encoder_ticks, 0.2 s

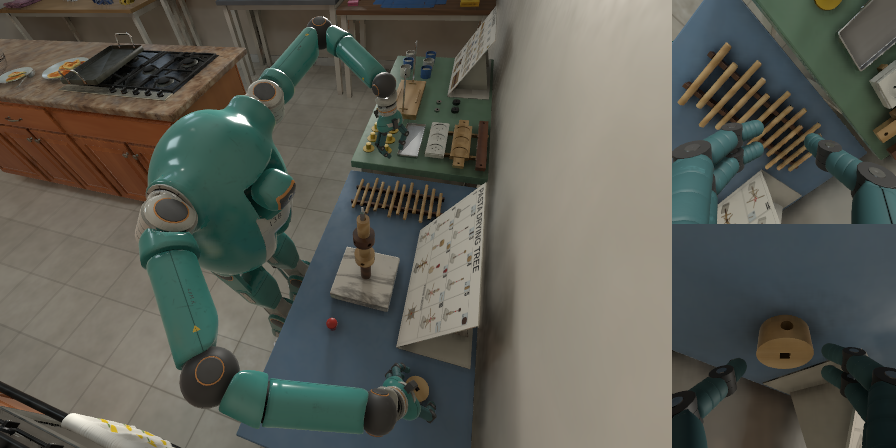R joints 66 62 -73 64 117 -45 -146, 599 -311 47, 31 45 -84, -82 57 0, 72, tips 0 -45 145, 12 44 147, -12 44 146. L joints 81 102 -81 121 -88 65 83, 392 397 189, 17 -1 -99, 71 70 12, 38, tips 0 28 146, 12 -27 147, -12 -27 147. Torso joints 478. Base. Camera 549 -512 902, -27 58 -77, 95 31 -10
2797,2750,1219,2780,3384,1530,391,72,0,-45,145,12,44,147,-12,44,146,2970,3209,1125,3424,1042,2782,2987,38,0,28,146,12,-27,147,-12,-27,147,478,0,0,2048

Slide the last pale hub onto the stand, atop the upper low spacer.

2778,2728,1227,2753,3383,1538,370,72,0,-45,145,12,44,147,-12,44,146,2970,3209,1125,3424,1042,2782,2987,38,0,28,145,12,-27,147,-12,-27,146,478,0,0,2048
